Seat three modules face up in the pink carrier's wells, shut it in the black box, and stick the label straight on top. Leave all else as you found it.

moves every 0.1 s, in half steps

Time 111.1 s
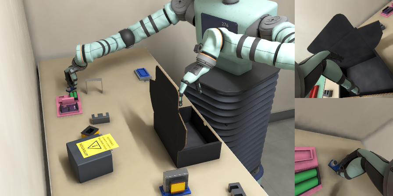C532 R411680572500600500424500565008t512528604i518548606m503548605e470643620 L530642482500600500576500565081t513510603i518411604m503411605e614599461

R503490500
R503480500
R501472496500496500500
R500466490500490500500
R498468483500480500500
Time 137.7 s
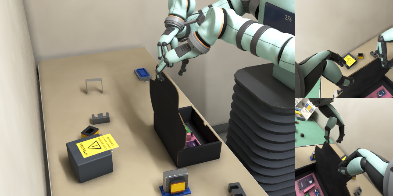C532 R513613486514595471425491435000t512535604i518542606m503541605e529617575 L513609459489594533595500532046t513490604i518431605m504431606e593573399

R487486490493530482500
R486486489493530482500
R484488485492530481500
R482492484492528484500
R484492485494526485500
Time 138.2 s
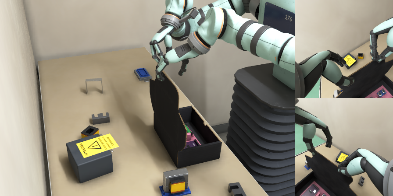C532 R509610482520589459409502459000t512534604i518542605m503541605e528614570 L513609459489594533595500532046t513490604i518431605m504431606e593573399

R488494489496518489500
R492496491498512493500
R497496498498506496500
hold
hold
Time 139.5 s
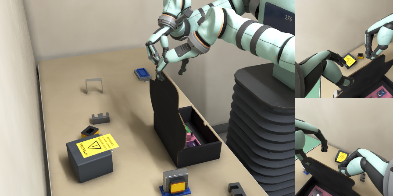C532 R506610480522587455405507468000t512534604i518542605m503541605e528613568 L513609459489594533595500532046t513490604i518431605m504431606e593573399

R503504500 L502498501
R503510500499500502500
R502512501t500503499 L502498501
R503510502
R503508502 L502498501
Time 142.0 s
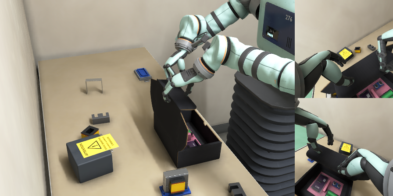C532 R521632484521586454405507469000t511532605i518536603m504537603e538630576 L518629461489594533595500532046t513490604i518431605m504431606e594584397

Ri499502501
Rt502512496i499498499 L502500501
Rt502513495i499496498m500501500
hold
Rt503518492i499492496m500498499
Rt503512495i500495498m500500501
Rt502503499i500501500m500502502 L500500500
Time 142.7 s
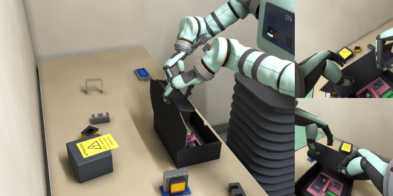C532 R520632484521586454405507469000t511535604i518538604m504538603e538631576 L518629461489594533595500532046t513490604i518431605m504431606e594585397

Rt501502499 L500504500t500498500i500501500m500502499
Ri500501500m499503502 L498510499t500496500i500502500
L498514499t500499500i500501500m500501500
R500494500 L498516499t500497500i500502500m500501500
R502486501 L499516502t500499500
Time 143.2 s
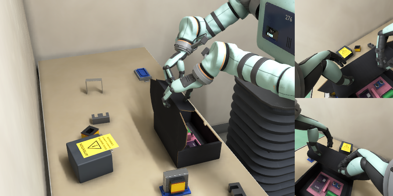C532 R520632484521587455405507469000t511534604i519540605m503540604e538630576 L518633460489594533595500532043t513488604i518433605m504433605e594587397

R499476504 L500516503t499499500i500501500
R497466508497502500500 L500514503499500502500t500495500i500503500m500502500
R488464519496506502500t501501499i500502501m500502500 L500514503t500492499i500505499m500503499
R479466532493510502500t501493500i500509502m500509501 L500514503m500502500
R466480549489514502500t501487501i501515502m500514501 L499512502i500502500
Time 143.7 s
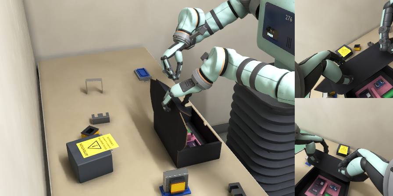C532 R517624487518585451404505473000t512534604i519543606m503543605e536627578 L517636460489594532595500532034t514484604i518438605m504436605e594590398

R454498565484516501500t501486501i500516501m501512500e527526558 L497508500t499497500
R451516573483514502500i499511499m501510499 L497506500t499496500i500502500m500503500
R449530575483512502500t500496500m501505500 L497506500i500503500
R453536570484508501500m500503500 L497506500
R457538561487506500500i499500500
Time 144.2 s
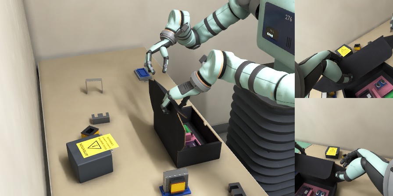C532 R504629505511577437401501483024t512521605i518558605m504557605e546635596 L516638460489594532595500532029t514480604i518440605m504438605e594591398

R465532544490504500500 L498504499
R477522528493502500500i500499500 L498504499
R489510514 L498502499
hold
L500498500
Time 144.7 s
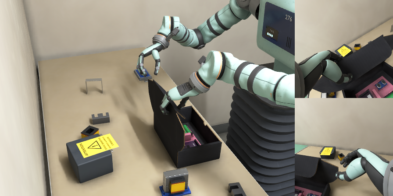C532 R498635512510573433401500485024t512520605i518557605m503558605e551637602 L516639460489594532595500532028t514480604i518440605m504438605e594591398

R503498500 L502496501
L503494502t499499500
L506490502t499501501i500499500
L506486502t499503501i500498500m500499500
L506484502t499503500
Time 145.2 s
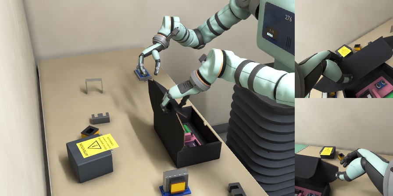C532 R498635512510573433401500485024t512520605i518557605m503558605e552637602 L516637460489594532595500532031t513482604i518438605m504438605e594590398

L504482501t499505500i500496500m500497500
L504480501
L504476501
L502468501t499499500i500501500m500501500
L498458496503500502500t500494500i500505500m500505500
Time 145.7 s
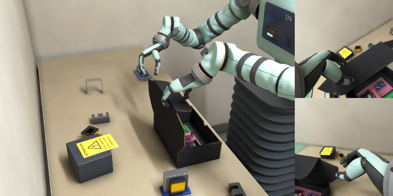C532 R498635512510573433401500485024t512520605i518557605m503558605e552637602 L517631460489594532595500532040t513488604i518435605m504435605e594587398

L494452488508502503500
L489454472515504504500t500495500i500505500m500505500
L485460456524504508500t500495500i500504500m500503500
L490476443529504512500m500501500
L501494431532500511500t500501500i500501500
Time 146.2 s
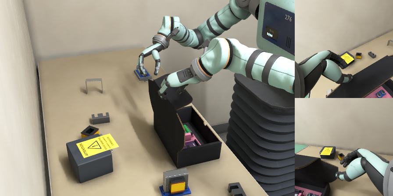C532 R498635512510573433401500485024t512520605i518557605m503558605e552637602 L513621451485587548596501529026t513480605i518442605m504441605e603584393

L519516427530494510500t500498500i500502500m500501500
L535536429526486509500t500493499i500505499m500503500
R502498501 L546546435520480507500t500499500i500501500m499500500
L549548444512478504500t499500500i500499500m500500501
L541540458504482501500t500502500m500499500
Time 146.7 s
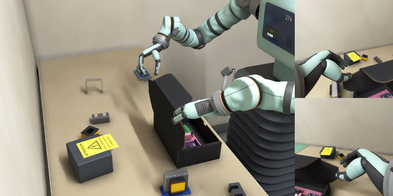C532 R498635512510573433401500485024t512520605i518557605m503558605e552637602 L522630433471573562591500542022t513478604i518444605m503442605e624589387

L529528474500486500500t500501500
L515514486
L505502496
hold
hold
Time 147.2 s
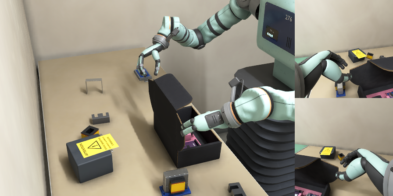C532 R498635512510573433401500485024t512520605i518557605m503558605e551637602 L526634429467573560588500547024t513479604i518443605m503442605e628590386

R501498498 L499500504
R501502496 L497504508500498500500
R500506490 L493508512
R499510484 L488512516
R500514483499502502500 L488516519
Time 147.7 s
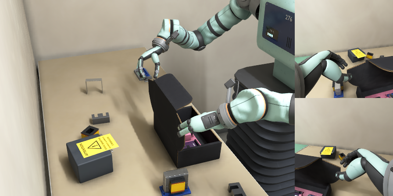C532 R497637509510573433401500485024t512520605i518557605m503558605e551638600 L523637432467573560588500548024t513479604i518443605m503442605e626593387

R503518482t500503500i500497500m500497500 L491518518t500498500i500503500m500502500
R506516485500502500500t500505500i500495500m500495500 L495516516500496500500t500495500i500505500m500505500
R508510489500504500500t501501500i500499500m501500500 L498512516e489516504
R506506495500504500500t501506499i500497499m500499500 L500506513500496500500t500498500i500501500m500501500
R504504498500504500500t500502500i500499500m500498500 Lt501493498i500505498m500502499
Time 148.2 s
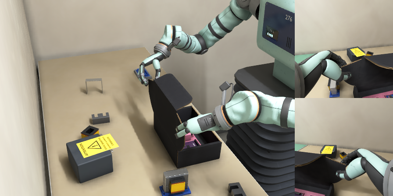C532 R498641506508573432401500488017t513525604i518554605m504555605e553641596 L522641435466573559586500550015t513474604i518447605m504446605e623598388

R503500500t500504499i500497499m500498499 L502498504500498500500t500499500i500501500m500501500
Rt501509498i500494499m500496499 Lt500495499i500504499m500502500
Rt500500501i500500501m500499500 Lt500492498i500505499m500503499
Rt500502500i500499500 Lt500501501i500500501m500501501
Rt499497501i500501501m500500501 Lt500499501i500502501m500504500
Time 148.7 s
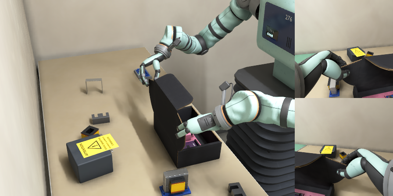C532 R498641506507573432401500489010t513529604i518551605m504552605e554642596 L522641435465573559586500551006t513469603i518451605m504449605e623599388

Rt500504500i500495500m500496500 Li500502501
Ri500496500 Lt500497501i500505500m500505500
Ri500495500m500495500 Lt500496500i500505500m500505500
Rt500504500i500494500m500495500 Lt500496500i500505500m500505500
Rt500504500 Lt500498500i500502500m500501500
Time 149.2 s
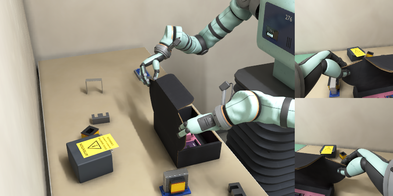C532 R498641506507573432401500489001t513532605i518545606m504547606e554642596 L522641435465573559586500551001t513468605i518455606m503454606e623599388

Rt500501500m500499500 Lt500492497i500504498m500501498
Rt500507498i499496498m500498499 Lt501486494i499507496m500503497
Rt501513495i499492496m500497498 Lt502483492i499509495m500505497
Rt502516493i499491495m500495497 Lt502485494
Lt502485494i499510496
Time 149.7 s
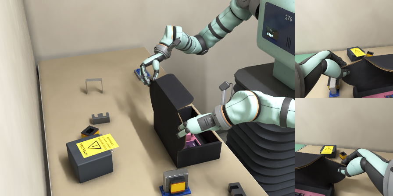C532 R498641506508573432401500489000t513534604i518544605m503547605e554642596 L522641435465573559586500551000t513466604i518456605m503453605e623599389

Rt502516493i499489495m500494497 Lm501506498
Rt502515494
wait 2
R506498502500506500500 L505498504498494499500
R510498503500514500500 L511498506498486499500
R519498502500522500500 L517498510500478500500
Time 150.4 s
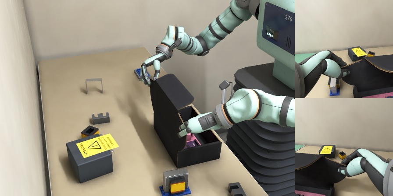C532 R499641506504573432400500494000t513534604i517544605m503546605e555643595 L523641436463574556583500555000t513466604i517456605m504454605e624600389

R526496499500530500500 L521496516500470500500
R530496497500534500500 L520496520500466500500
R529496494500534500500 L518496523502464501500
R530498490498532499500 L517496528502468501500
R529498484497528500500 L514498531500472500500t506487495m500508496
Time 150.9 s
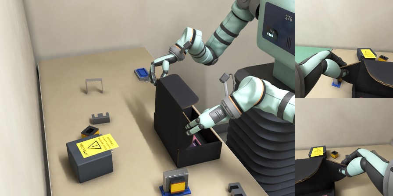C532 R505641506484573434403500524000t510535603i517544605m503548605e564651585 L527641439447574543563500578000t509464603i517455605m504452606e623611392

R529498482499522502500t506514495m501491497 L512498534500478500500
R527496480500518500500t505510497i500490497m501494498 L508498536500484500500t506492497i499509496m500507497
R523496480500512500500t500504499i500496499m500499500e511506461 L506496535500488500500t501497499i500505499m500501500
R521498478500508500500t498500499i500499499m500503500e501500476 L502496534500492500500t497500499i500502499m500497501
R517498478t497500499i500499499m499505501e493496482 L499498532500496500500t497500499i500501499m500496501e481538528
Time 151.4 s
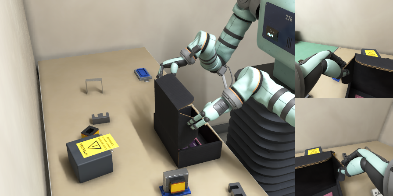C532 R511641501473573437408499539001t513534604i517549607m503545605e569654574 L529641445441574534550501587002t511466604i517451607m504453605e617620398

R514498475498502499500t497499499i500499499e488494486 L497498530t497500499i500502499m500495501e486540529
R511498478t498499499i500499499m500504500e486494489 L497500528t498500499i500503498m500496500e488532526
R508500483t498496499i500502498m500506500e485494496 L494500521t498504500i501500498m500494500e492526521
R502500497500496500500t499489500i500508498m500511500 L498500506t500511500i501495498m500490499e503516510
R496500512t500482499i501512497m500514500 L503500492t501520500i501491497m500486499e517504498
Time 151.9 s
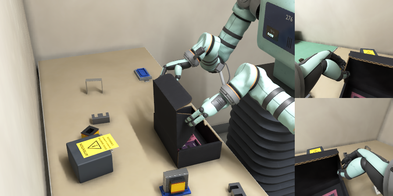C532 R513641498472573437409500541015t511527604i517556606m503554605e566653573 L528641449441574533549501587015t510472604i517443606m504445606e615628404

R488498526500494500500t501484500i501513498m501511500 L507498478500506500500t502518500i501489498m500490500e527486480
R486498535500490500500t502491500i502511498 L510498467500510500500t502510500i501491498m500494500
R490498537497484500500t501498501i501504500 L512498467502516501500t501502500i501496500
R494494535497476500500i500498502 L516494472503524502500i500501501
R499492532497470500500 L517492478502530504500
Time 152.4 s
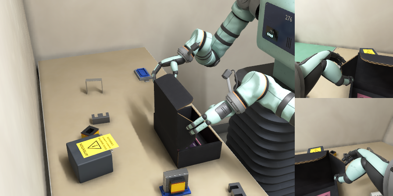C532 R510641506480572434404500529041t512513605i518569604m504565605e564651586 L531641441445573541560500580041t512487604i518432604m504435605e626620396

R502492527496466499500i500496501e479468582 L516492482503534502500i499503501
R497494520497464498500e474460575 L509494484503536500500
R488494516498464496500e471456563 L500494483504538498500
R483496512499464494500 L493494482504538495500
R480496510500464493500 L489494482504536495500
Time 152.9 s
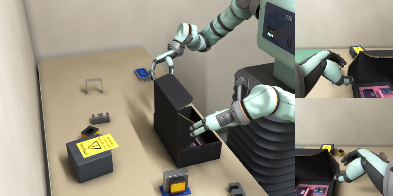C532 R508640510505571430400503496038t512514605i518565605m504565605e557641604 L533640437463572559583497556039t512486604i517435605m504435605e633603388

R477496508500464493500 L485496484505536494500
R476496505499464494500 L484496485505536494500
R476496502499464494500 L481494486504534495500
R478496499499466494500 L482494487504532495500
R484496501499474494500 L488494493502526497500
